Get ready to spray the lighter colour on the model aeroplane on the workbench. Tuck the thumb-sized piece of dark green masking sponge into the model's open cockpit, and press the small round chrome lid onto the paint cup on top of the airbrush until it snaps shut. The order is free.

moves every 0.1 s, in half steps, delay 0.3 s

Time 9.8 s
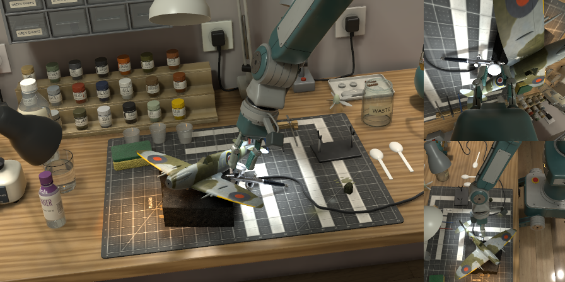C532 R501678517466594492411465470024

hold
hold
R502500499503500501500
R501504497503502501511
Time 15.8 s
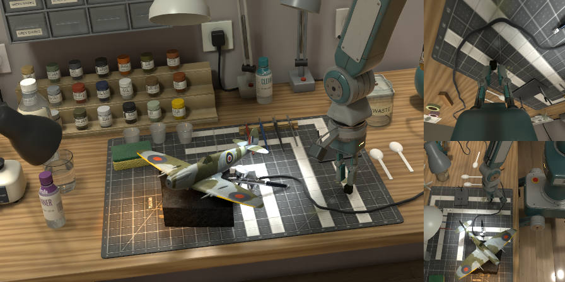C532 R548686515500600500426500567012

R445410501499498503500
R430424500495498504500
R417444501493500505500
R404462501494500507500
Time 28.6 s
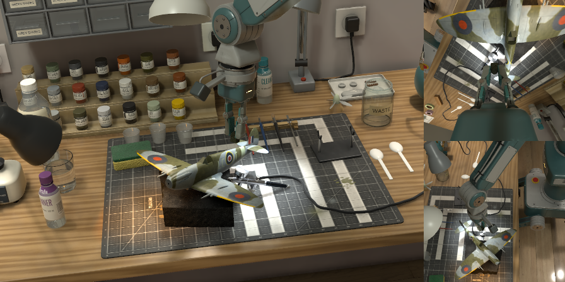C532 R494660517490599488425501566012

R487496500
hold
hold
hold
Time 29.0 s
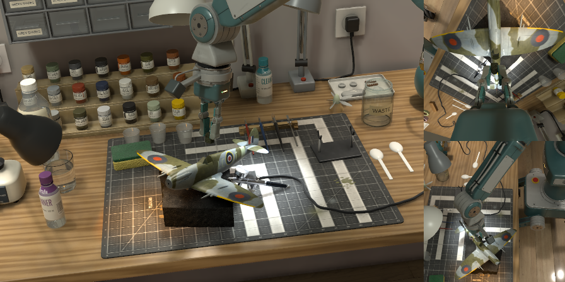C532 R486660517488598485425500566012

hold
R500508496
R498522494
R498526494
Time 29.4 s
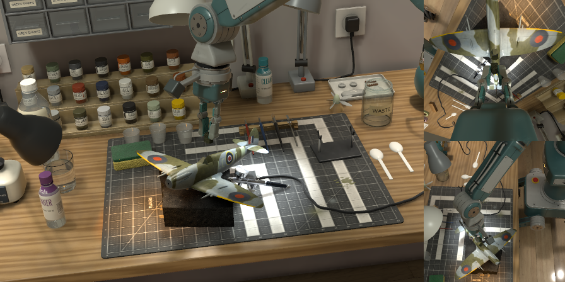C532 R486660517487598485425500566012

R499522496
R499518496
R499514496
R500514496
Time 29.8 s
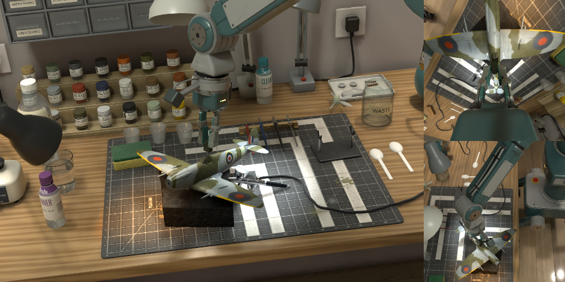C532 R486665516488598485425500566012

R500514496
R500512496
R499510496
R500506496
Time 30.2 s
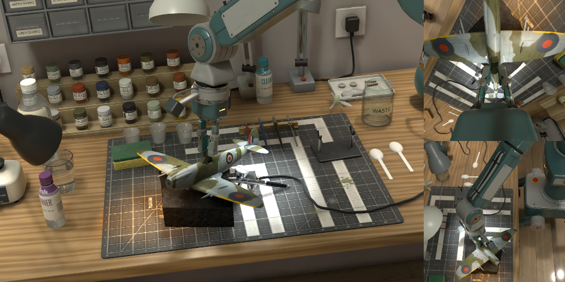C532 R485669516488598485425500566012

hold
hold
hold
hold
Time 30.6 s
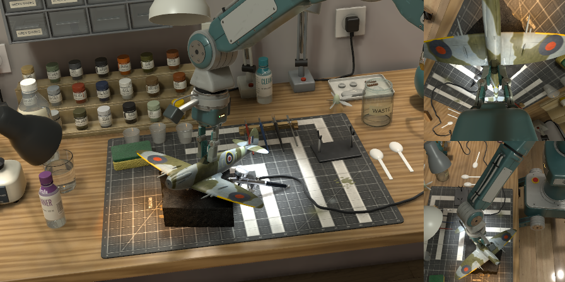C532 R485671516487598486425500566012

hold
hold
hold
hold
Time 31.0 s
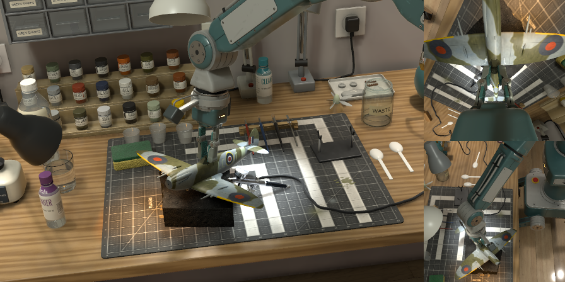C532 R485671516487598486425500566012

hold
hold
R502498499500500500504
hold
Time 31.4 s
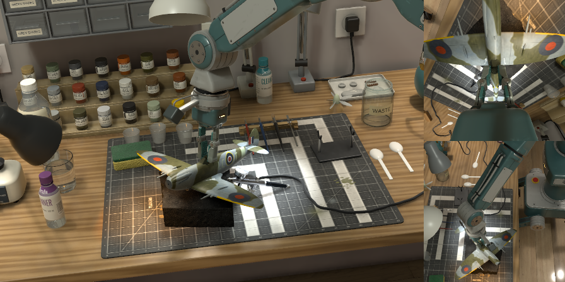C532 R485671516487598485425500566012

hold
hold
R501496497500500500508
hold
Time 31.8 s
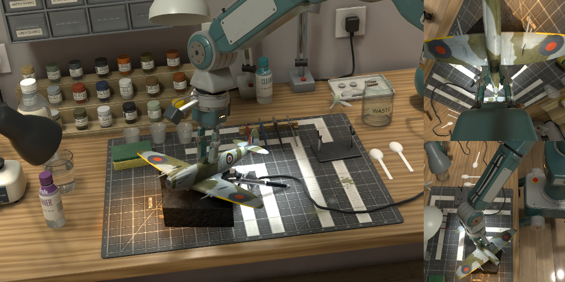C532 R485671516488598485425500566016

hold
hold
R502494499
R504486500
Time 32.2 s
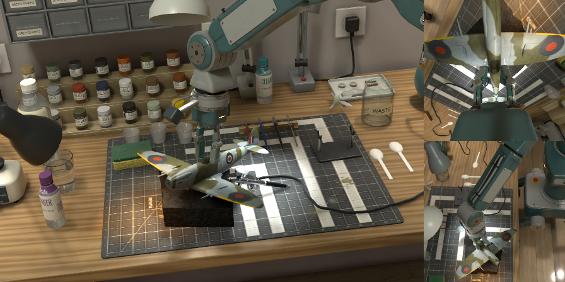C532 R485671515488598485425500566024

R505476502501500502526
R505466502
R506458504
R511448502
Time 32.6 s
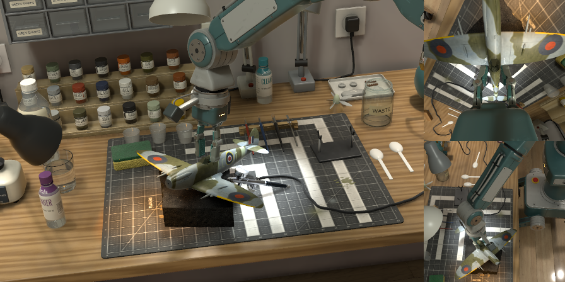C532 R485669516487598485425500566025

R519440499
R529444491
R534454488
R529466487
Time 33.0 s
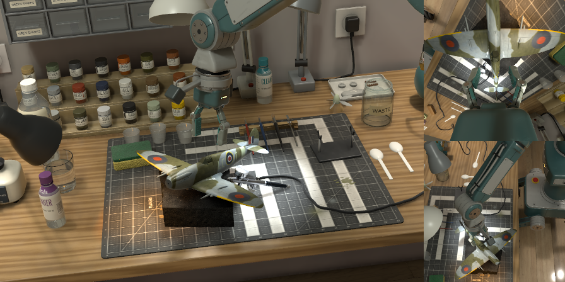C532 R487659516487598486425500566050

R520478491
R509488495
R503494497
hold
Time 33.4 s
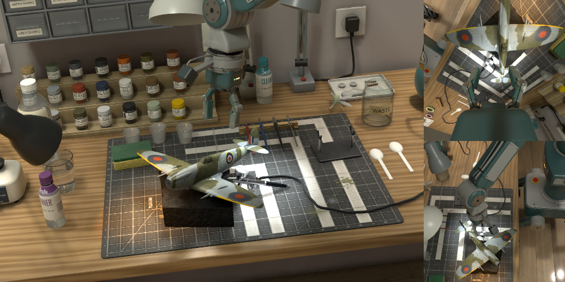C532 R493652514487598486425500566050

hold
hold
hold
hold
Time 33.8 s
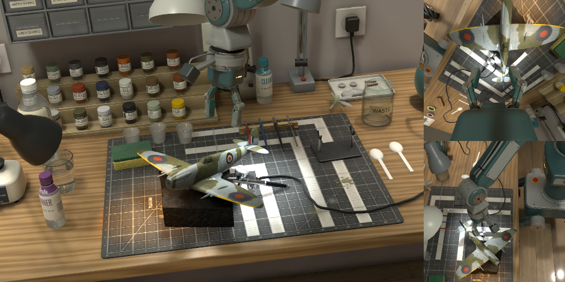C532 R493652514487598486425500566050

hold
hold
hold
hold
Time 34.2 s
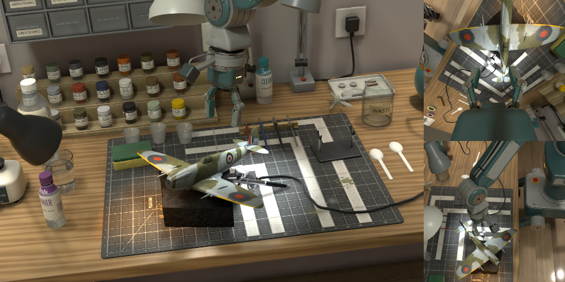C532 R493652514487598486425500566050

hold
hold
hold
hold
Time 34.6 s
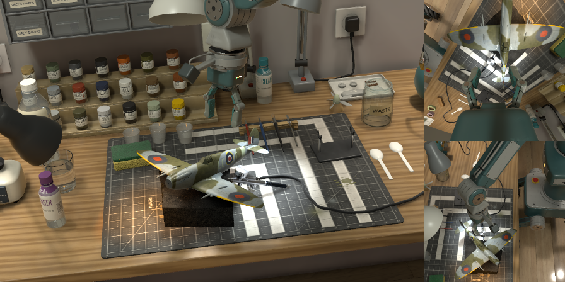C532 R493652514487598486425500566050

hold
hold
hold
hold
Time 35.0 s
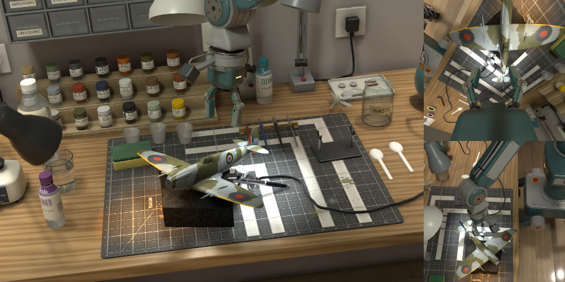C532 R493652514487598486425500566050

done
